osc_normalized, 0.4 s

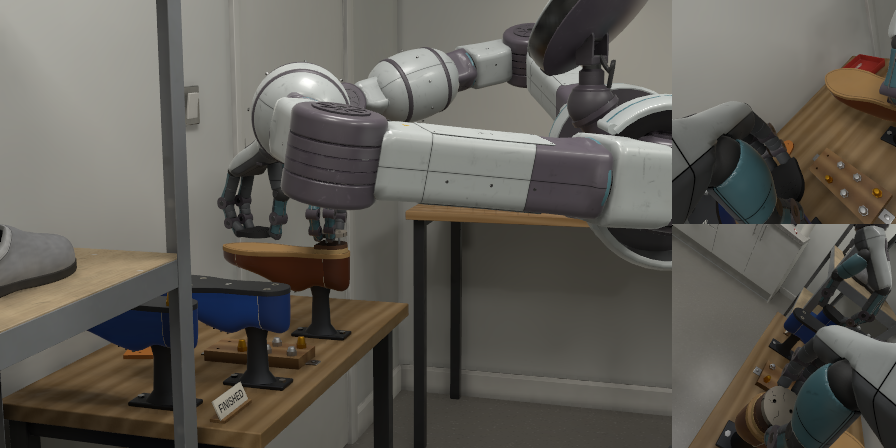R 596 -340 214, 2 0 -100, 25 97 0, 49, tips 22 23 153, 30 91 155, 6 93 155. L 699 -105 261, 0 0 -100, -83 56 0, 48, tips 22 -23 153, 31 -91 155, 7 -92 155. Base. Camera 411 1650 567, 9 -98 -17, -100 -9 -1

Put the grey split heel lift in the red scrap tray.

[0.164, -0.251, 0.102, 0.002, -0.001, -0.178, 0.43, 0.000, 0.000, 0.000, 0.000, 0.000, 0.000, 0.000, 0.000, 0.000, 0.000, 0.000, 0.000, 0.000, 0.000, 0.000, 0.44, 0.000, 0.000, 0.000, 0.000, 0.000, 0.000, 0.000, 0.000, 0.000, 0.000, 0.000, 0.000]
